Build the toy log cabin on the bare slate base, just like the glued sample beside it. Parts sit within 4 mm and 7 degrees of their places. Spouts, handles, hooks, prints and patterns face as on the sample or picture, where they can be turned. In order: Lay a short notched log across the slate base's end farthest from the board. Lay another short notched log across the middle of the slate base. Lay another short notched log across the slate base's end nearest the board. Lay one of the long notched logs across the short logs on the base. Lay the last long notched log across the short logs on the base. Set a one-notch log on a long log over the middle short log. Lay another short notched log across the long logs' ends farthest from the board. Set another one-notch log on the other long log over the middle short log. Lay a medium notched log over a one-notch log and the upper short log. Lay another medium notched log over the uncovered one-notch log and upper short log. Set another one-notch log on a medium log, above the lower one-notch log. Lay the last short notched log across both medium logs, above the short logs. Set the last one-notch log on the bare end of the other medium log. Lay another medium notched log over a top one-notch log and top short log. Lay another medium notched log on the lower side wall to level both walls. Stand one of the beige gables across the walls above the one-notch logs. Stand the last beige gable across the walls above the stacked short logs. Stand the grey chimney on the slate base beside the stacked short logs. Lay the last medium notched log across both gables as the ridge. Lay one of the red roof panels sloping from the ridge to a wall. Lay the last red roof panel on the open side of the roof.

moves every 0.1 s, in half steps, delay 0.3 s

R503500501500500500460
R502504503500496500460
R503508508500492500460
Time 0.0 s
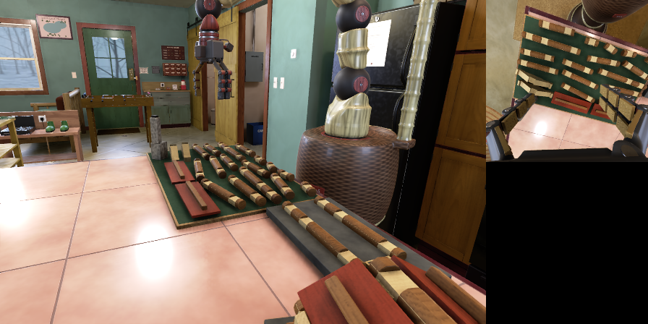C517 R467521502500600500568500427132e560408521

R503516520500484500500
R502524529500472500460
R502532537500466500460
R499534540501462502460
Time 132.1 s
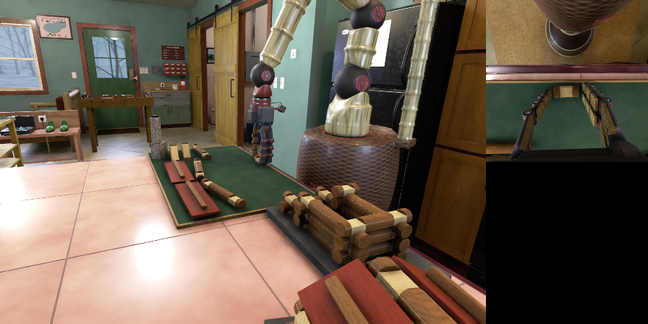C517 R511573505500600499543499410069e564415519

R501500502498500501460
R501500502500500500460
R503502501500500500490
R503502501500500500490
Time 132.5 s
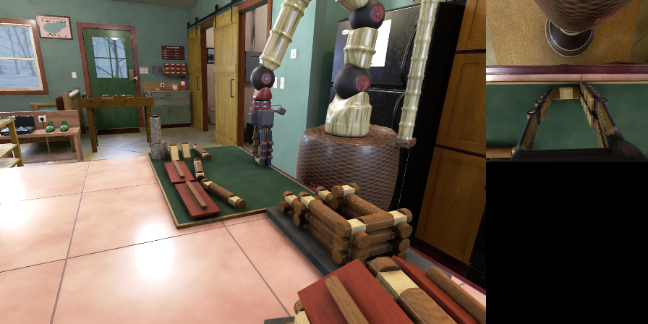C517 R511574505500600499543499410056e562416519

R501502502500500500490
hold
hold
hold
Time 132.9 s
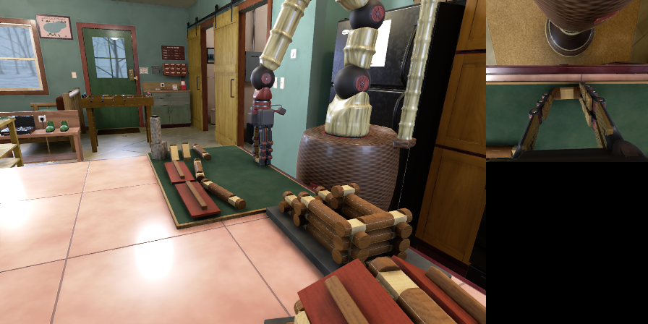C517 R511574505500600499543499410055e562416519

hold
hold
R504496488500496500500
R505490471500488500500
R509480443500480500500
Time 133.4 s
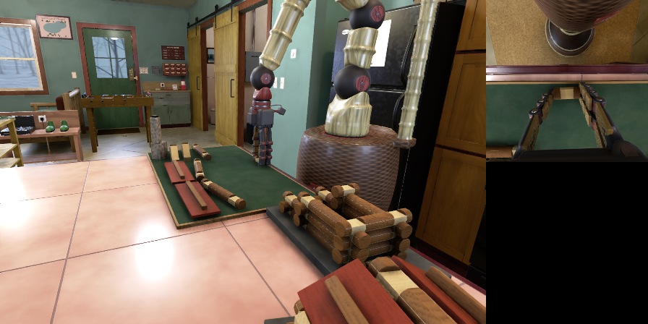C517 R511574505500600499543499410054e562416519

R514472421498472501500
R517464407498466501500
R517462400497464499500
R519464398497462499500
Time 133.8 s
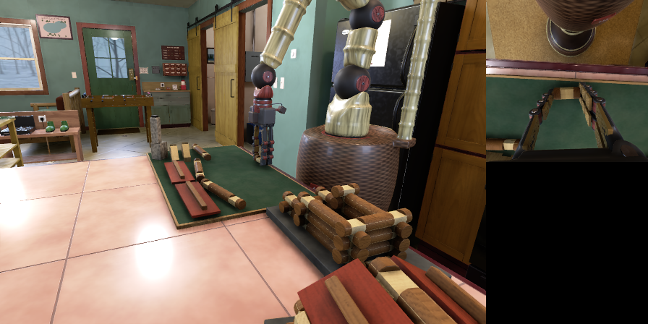C517 R512572499500600500550500414054e564415517

R518466397497462499500
R518466397497462499500
R516464398496462498500
R516466398496462498500
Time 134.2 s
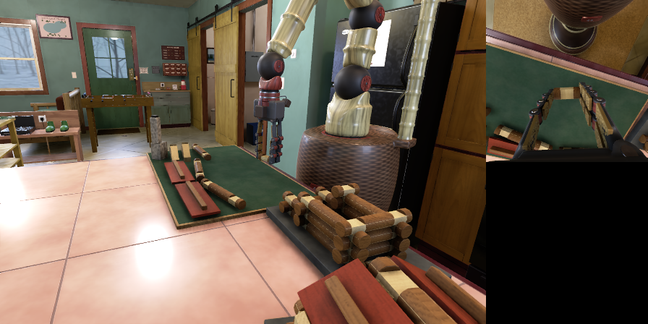C517 R516564478499600500571501430054e569413511

R517468400497462499500
R518468397497462499500
R518470397497462499500
R516472398497462499500
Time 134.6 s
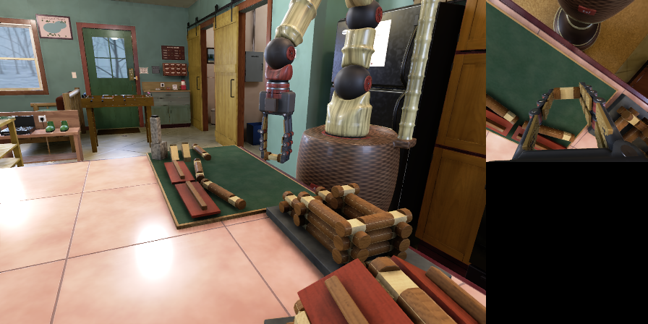C517 R519556455499600499588500452054e572412505

R516474398497462499500
R516476398497462499500
R516478398497462499500
R517482400497462499500
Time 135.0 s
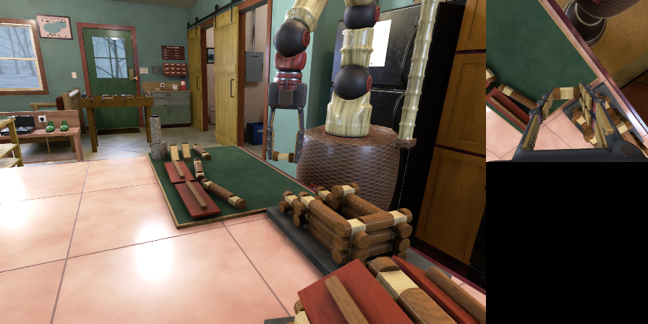C517 R523550433499600499598500478054e572413497

R516486401497462499500
R514498402497462499500
R514508406497464499500
R514526428497472499500
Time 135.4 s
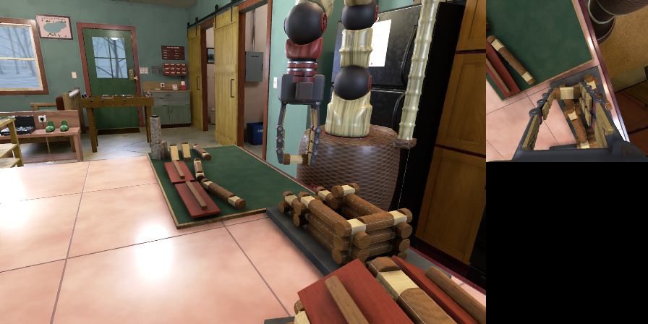C517 R527545411500600498600500506054e571416486

R509536450497480499500
R503534479
R500522496
R500512504
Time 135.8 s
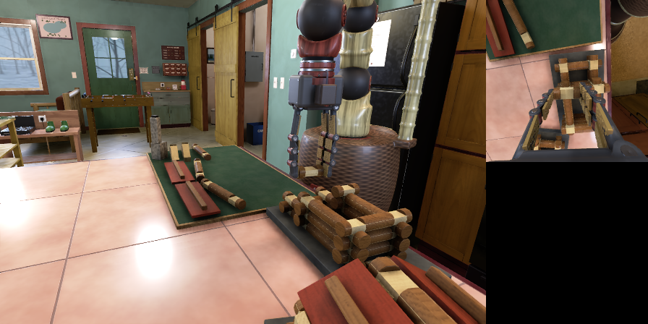C517 R530546391501600498595500531054e569423473

R500506504
hold
hold
hold
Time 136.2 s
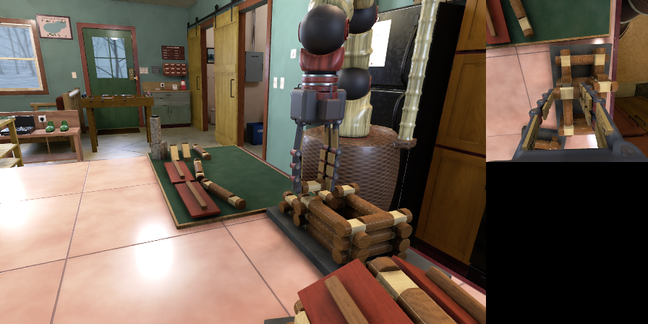C517 R531552388501600498594500535054e568426469

hold
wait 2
R499500506
hold
hold
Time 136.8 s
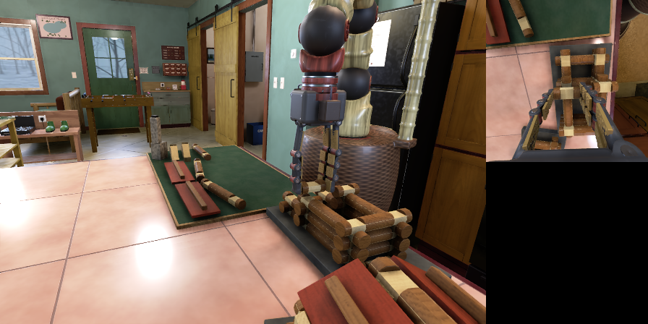C517 R531552388501600497594500535054e568426469

hold
R500506504
R500514504
R500520504
R501520502
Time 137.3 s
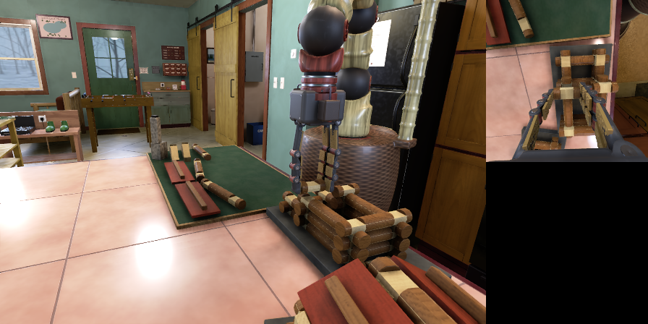C517 R531552388501600497594500535054e568426469

R501518502
R500514504
R500508504
hold
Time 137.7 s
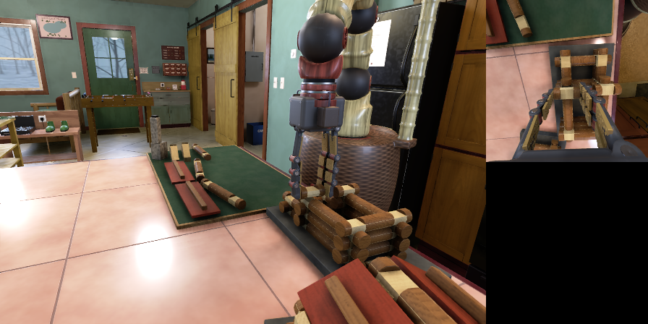C517 R531555388501600498594500535054e567427468

hold
R499502503500500500511
hold
hold
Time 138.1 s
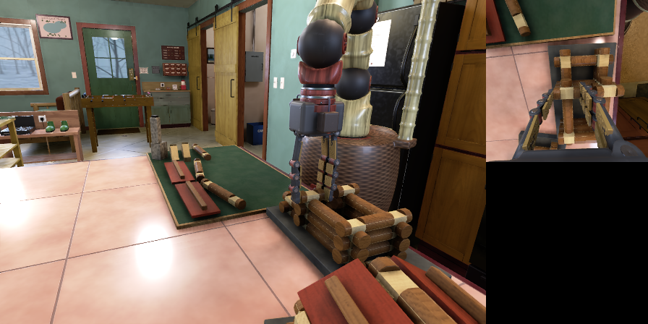C517 R531557388501600498594500535054e567428467

hold
hold
hold
hold
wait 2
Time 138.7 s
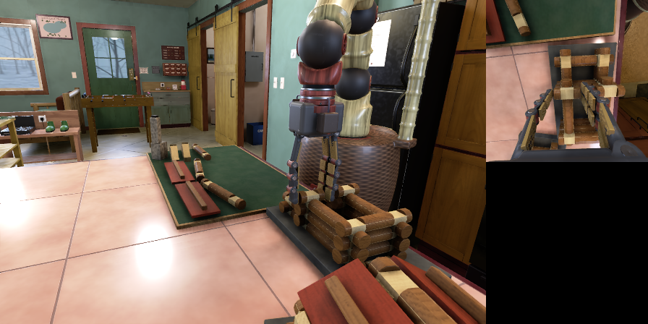C517 R530557388501600498594500535066e567428467

hold
R500486504
R500468504500500500468
R498440508
R492424517
R471426540500502500500
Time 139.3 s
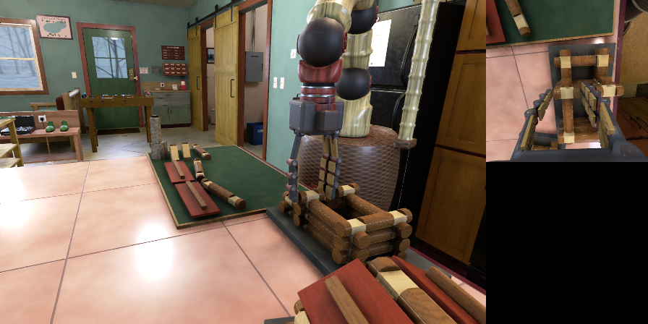C517 R530555388501600498594500535065e567428468

R451446566
R438470581500504500500
R434486586500504500500
R435498588503504501500
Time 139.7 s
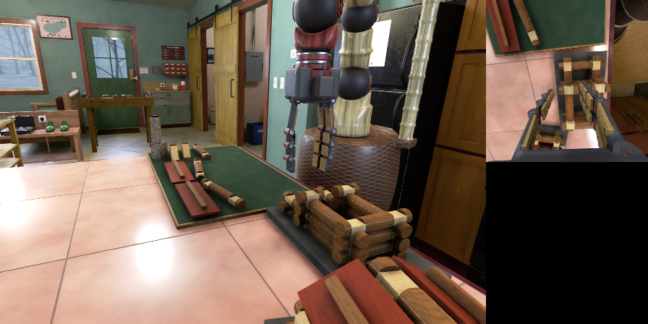C517 R527541394501600497594500534054e569421475

R435504588503504501500
R435510588501504502500
R435512588501504502500
R436514590503504501500
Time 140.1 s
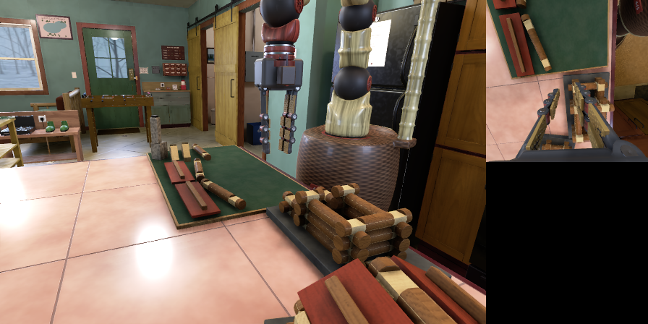C517 R512538411501600497595500531033e566417485

R435518588503504501500
R436522587501504502500
R436524587501504502500
R436526587501504502500
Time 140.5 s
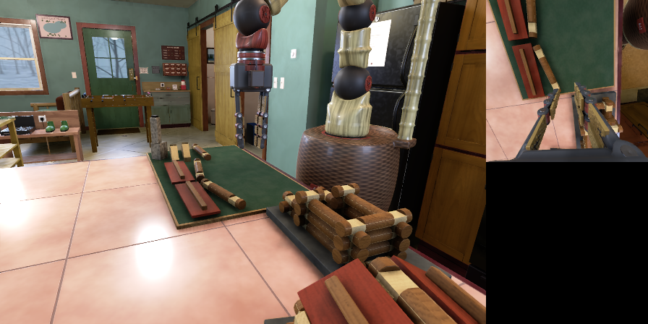C517 R498540430501600498596500529033e561416493

R435528585501504502500
R435530585501504502500
R437532584
R439536583501504502500
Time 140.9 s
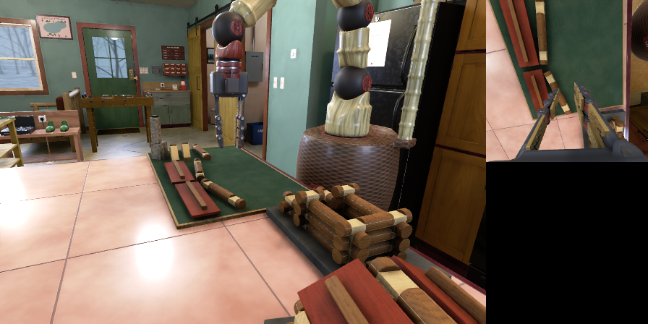C517 R484545448501600498597500526033e555417498

R440538582
R441542579504504502500
R444546573
R458548557501502502500
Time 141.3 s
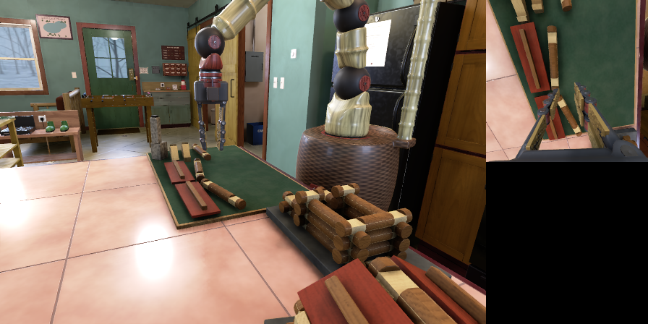C517 R471552465501600498597500523033e547420503

R470544542501502502500
R486534523
R495522508
R502512499
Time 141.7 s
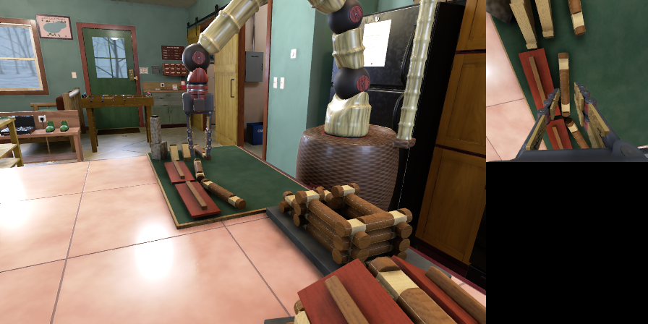C517 R460561479501600498598500521033e537426507

hold
R503504501
hold
hold
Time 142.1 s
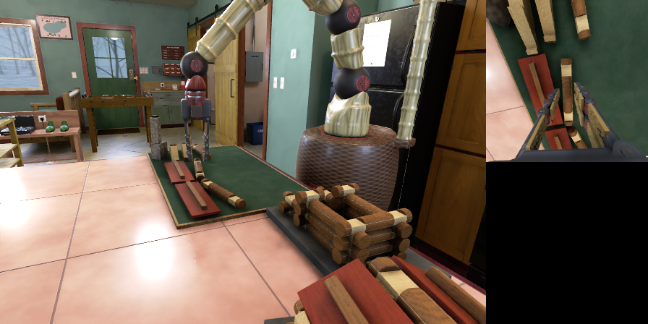C517 R458566481500600499598500521033e533429507

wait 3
R503500498
R505500497
R505500497
hold
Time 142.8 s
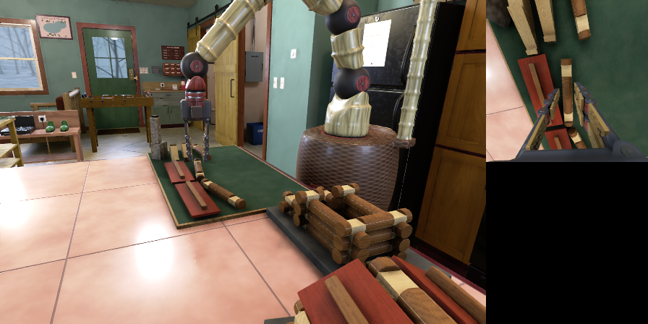C517 R458566481500600499598500521033e533429507

hold
R503504501
R503512501
R503522501
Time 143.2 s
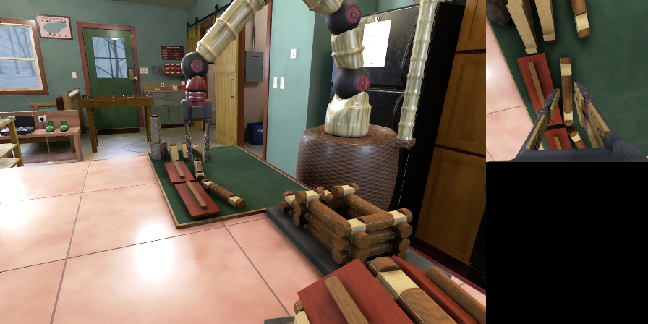C517 R458566481500600499598500521033e533429507

R503532501
R503536501500500500467
R503530501
R503518501
